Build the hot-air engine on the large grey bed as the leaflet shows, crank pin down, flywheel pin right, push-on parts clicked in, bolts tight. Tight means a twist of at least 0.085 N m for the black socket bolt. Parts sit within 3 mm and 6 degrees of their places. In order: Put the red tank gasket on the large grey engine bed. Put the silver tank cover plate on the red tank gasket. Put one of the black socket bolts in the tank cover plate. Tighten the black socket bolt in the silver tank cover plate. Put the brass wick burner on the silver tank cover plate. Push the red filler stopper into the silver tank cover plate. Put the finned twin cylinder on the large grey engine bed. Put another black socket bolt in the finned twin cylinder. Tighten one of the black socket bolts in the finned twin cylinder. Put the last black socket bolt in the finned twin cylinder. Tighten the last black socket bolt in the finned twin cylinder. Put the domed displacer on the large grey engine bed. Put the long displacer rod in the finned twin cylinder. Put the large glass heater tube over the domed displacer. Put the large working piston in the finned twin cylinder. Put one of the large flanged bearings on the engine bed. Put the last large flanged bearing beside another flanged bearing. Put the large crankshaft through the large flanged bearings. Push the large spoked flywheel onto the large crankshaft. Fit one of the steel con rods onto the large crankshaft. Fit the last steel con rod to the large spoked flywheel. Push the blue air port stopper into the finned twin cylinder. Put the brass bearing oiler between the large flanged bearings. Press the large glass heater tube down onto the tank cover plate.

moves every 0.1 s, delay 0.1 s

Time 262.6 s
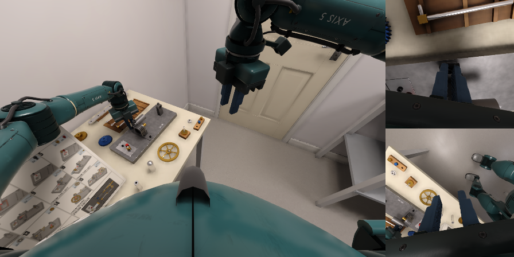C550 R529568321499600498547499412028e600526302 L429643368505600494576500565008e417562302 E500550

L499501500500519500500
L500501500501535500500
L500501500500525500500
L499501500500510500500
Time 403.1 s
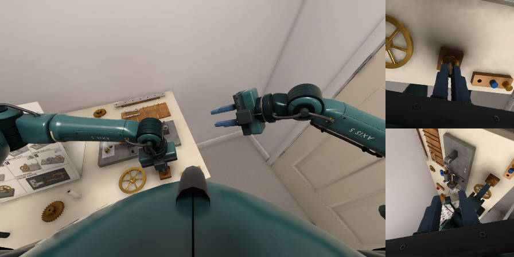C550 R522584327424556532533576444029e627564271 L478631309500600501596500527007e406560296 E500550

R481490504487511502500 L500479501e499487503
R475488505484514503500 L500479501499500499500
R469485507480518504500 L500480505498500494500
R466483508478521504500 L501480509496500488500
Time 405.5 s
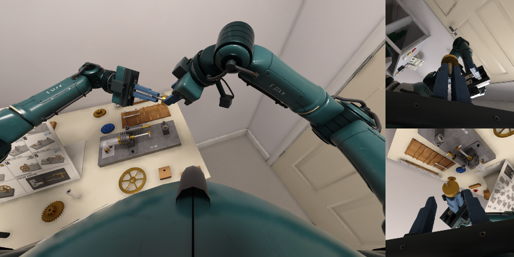C550 R490568334438571535468518407046e588564304 L479573339594515470530423557007e396564286 E500550

L500500500486498504500
L500500500
L500500500499500500500
hold
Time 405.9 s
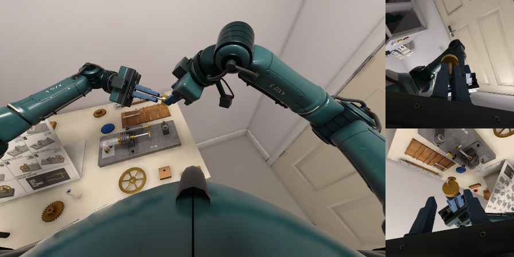C550 R490568334439571535468518407046e588564304 L479573339594515470532440573007e396563286 E500550

hold
R496506502502501499500
R492513503505501497500
R490514503504501497500
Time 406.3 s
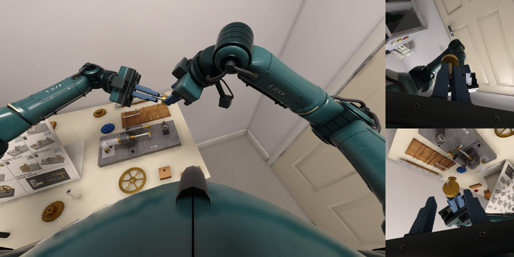C550 R489569334439571536468520407046e588564304 L479573339594515470532441574007e396563286 E500550

R491511504503500499500
R493509505
R494508504500500500500
R496505502
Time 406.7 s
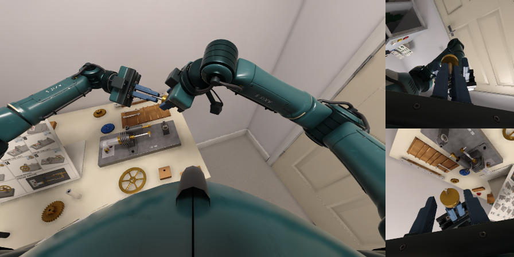C550 R485574336441570540468525409046e585566305 L479573339594515470532441574007e396563286 E500550

hold
hold
hold
R500500500500500500460
R500500500500500500460
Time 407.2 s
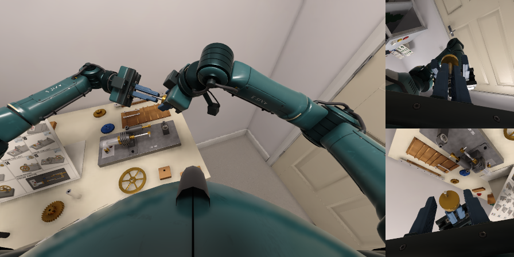C550 R484575337441570540468525409046e584567305 L479573339594515470532441574007e396563286 E500550

R500500500500500500460
R500500500500500500464
R500500500
hold
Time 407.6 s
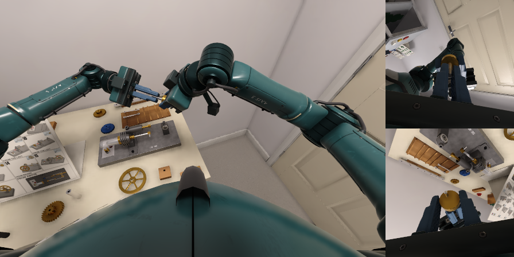C550 R484575337441570540468525409031e584567305 L479573339594515470532441574007e396563286 E500550

hold
hold
L500500500500500500512
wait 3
L500500500
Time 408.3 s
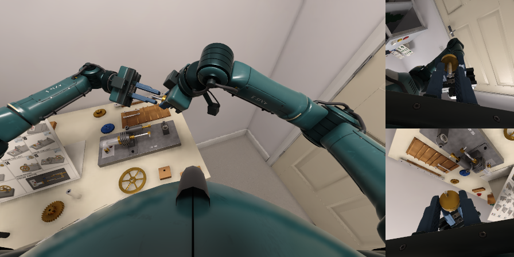C550 R484575337441570540468525409031e584567305 L479573339594515470532441574019e396563286 E500550

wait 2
L489498503
L477497507501500501500
L473502512504500504500
R500501500500501500500 L478512514507500509500
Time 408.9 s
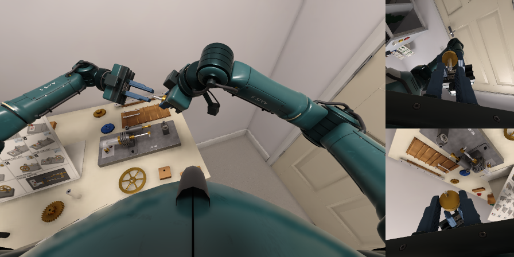C550 R484575337441570540468525409031e584567305 L472572341594517471533440573019e395562286 E500550

R500508500497504501500 L490528515513499517500
R499517500494508503500 L500541517518499524496
R498527500490513505500 L505548518521500528500e505487509
R497536499487518507500 L504549520523501529500
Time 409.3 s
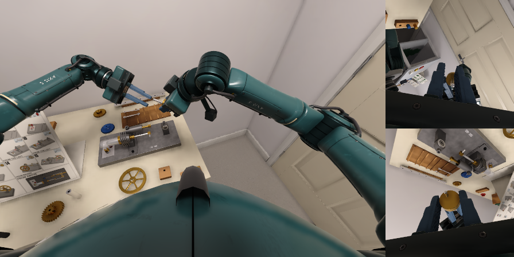C550 R484581337443571540459517411031e583569304 L469586348585548478551438560015e396558289 E500550

R496544499485522509500 L502548520522502530500
R496549499484524510500 L502547520521502530500
R496552499483526510500 L501541518519502527500
R496551498483526510500 L500534515515502523500
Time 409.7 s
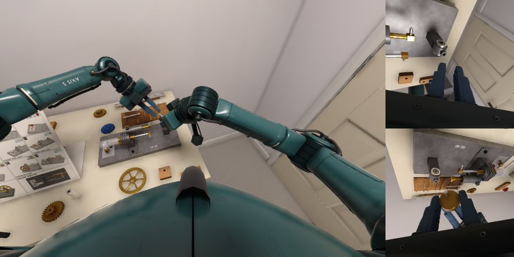C550 R482601336447574541430490429031e580583297 L470607357554584498578451539015e400554294 E500550

R496546498486523509500 L500525512511501517500
R497539499488520508500 L501516508508501511500
R498529500491516506500 L500507504504500506500
R497521502494511504500 L500502501
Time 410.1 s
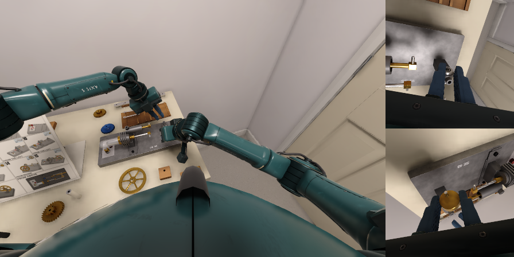C550 R480621336451577542414467461031e575596287 L470617362533594511589465530015e405553297 E500550

R497511506497506502500
R497503509
R498500507
hold
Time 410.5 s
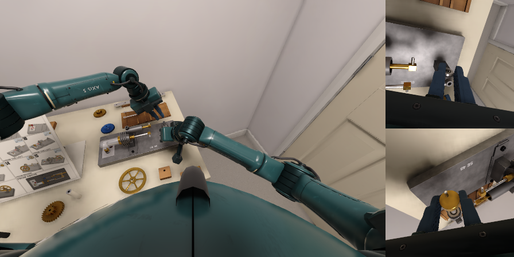C550 R479625339453577543412464469031e572598285 L470617362532594511589466531015e405553298 E500550

R500499500500500500500
hold
L500502500
R499500503499500501500 L503508499
R499500507499500502500 L506514499500501501500
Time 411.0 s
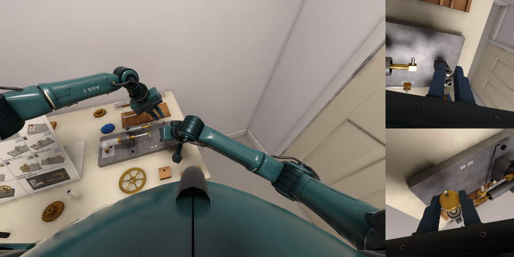C550 R479625339453577543412463469031e571598285 L470618362532594511589466531015e405553298 E500550

R499500508 L506515500
R498500506 L505513500
R498500503 L504509498
L503505496
